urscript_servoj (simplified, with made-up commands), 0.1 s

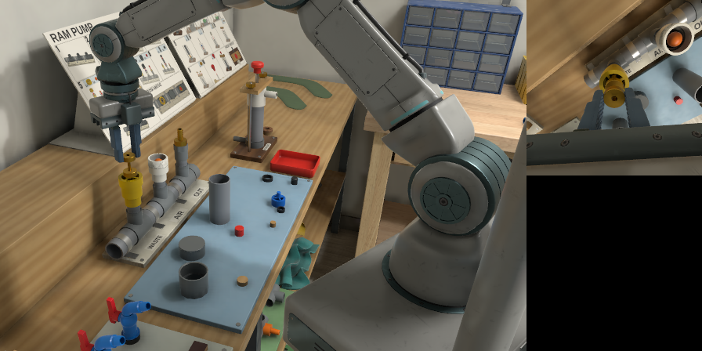R joints -11 46 19 75 -16 62 29, 633 231 1000, 0 0 -100, 5 -100 0, 27. Torso joints 564. Base. Camera -204 589 1433, 67 -57 -48, -64 -77 4
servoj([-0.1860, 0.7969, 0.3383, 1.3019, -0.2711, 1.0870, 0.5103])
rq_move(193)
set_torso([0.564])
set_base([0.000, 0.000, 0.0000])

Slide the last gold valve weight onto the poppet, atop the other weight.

servoj([-0.1872, 0.8109, 0.3326, 1.3161, -0.2751, 1.0579, 0.5130])
rq_move(255)
